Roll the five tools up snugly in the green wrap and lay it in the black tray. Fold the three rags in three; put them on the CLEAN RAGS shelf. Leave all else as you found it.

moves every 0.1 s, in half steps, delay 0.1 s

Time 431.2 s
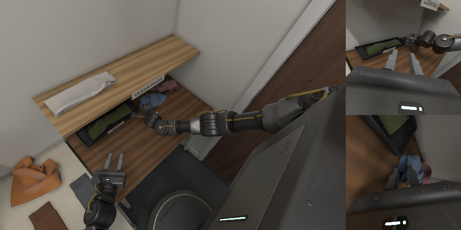C556 R479712400474562574480421558024e556643336 L460671309501521598600500499032e432620200

R486500520
R486500520
R488500517
R490500517
R491500513
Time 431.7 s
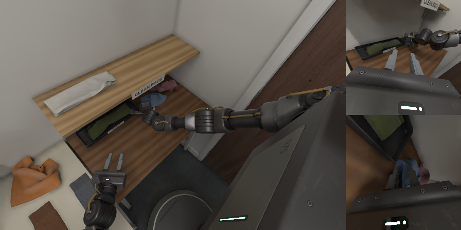C556 R476711405474562574480421558024e550639337 L460672309501521598600500499032e432620200

R495500511
R495500507
hold
hold
hold
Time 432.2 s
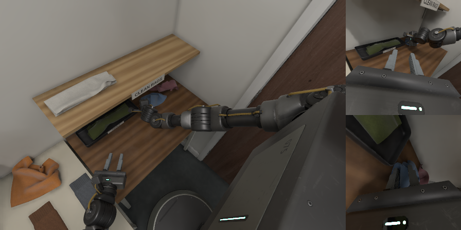C556 R474711407474562574480421558024e545635336 L460672309501521598600500499032e432620200

R502500502500500500476
hold
hold
hold
hold
hold
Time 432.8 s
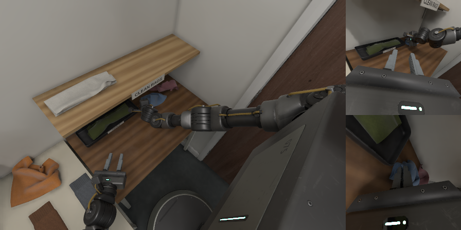C556 R475711408474562574480421558002e545636336 L460672309501521598600500499032e432620200

hold
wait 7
R508488495
R519474490
R536460482498498502500
R546452475497496506500
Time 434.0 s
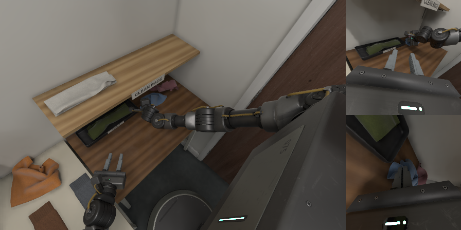C556 R477708406474562574480422559002e551639338 L459672309501521598600500499032e432620200

R545450469491492515500
R539452466484488524500
R531460467483484526500
R525464467483484528500
R521468468481484528500
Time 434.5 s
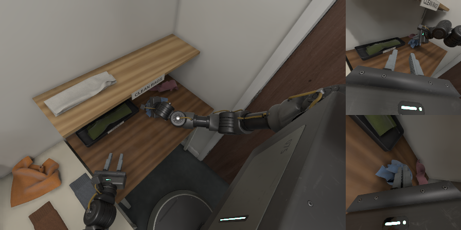C556 R486697398458564564486426565002e580649342 L460671309501521598600500499032e432620200

R521470470481484528500
R521470470481484528500
R521470470481484528500
R521472470481484528500
R519472468479482528500
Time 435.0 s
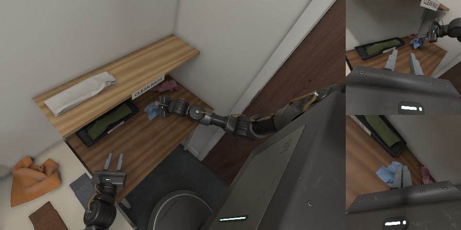C556 R491689390436560547494435575002e599652339 L460671309501521598600500499032e432620200

R519472468479482528500
R519470468479484528500
R519466466479486530500
R514462464479488528500
R510456465477490529500
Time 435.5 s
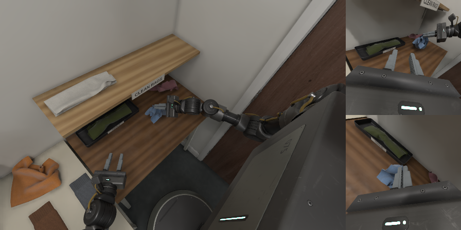C556 R496681382417548528498448585002e612651339 L460672309501521598600500499032e432620200

R506448465477492529500
R500440464475496527500
R494432464475500527500
R490428463472502525500
R488426463472504525500
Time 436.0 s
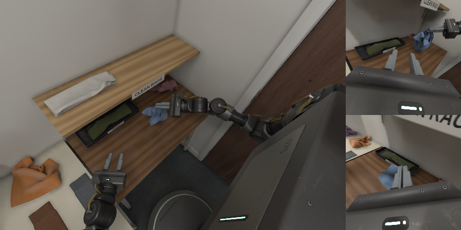C556 R496667373407532516505467594002e619650337 L460672310501521598600500499032e432620200

R488424463472504525500
R490424463474504525500
R489422467478500522500
R485420471480496520500
R481420476486492518500
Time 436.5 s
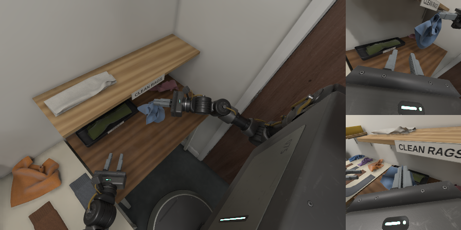C556 R494647364402516513512491599002e618653332 L460671309501521598600500499032e432620200

R482420480491488515500
R482420482493486513500
R480422484495486513500
R482430484497486510500
R484440486497488508500
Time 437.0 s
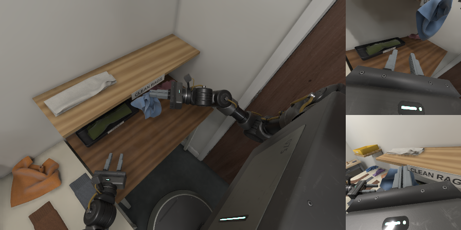C556 R488626359400504501501499600002e612650341 L460671309501521598600500499032e432620200

R489454491499490506500
R493470495499494506500
R498484498
R500494498
hold
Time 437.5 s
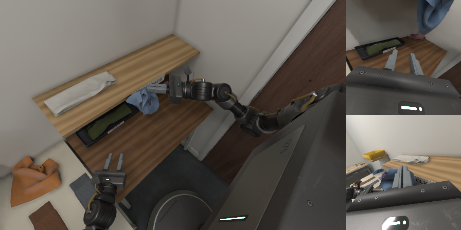C556 R487619358400500496496500600002e609649345 L460672309501521598600500499032e432620200

hold
hold
hold
hold
hold
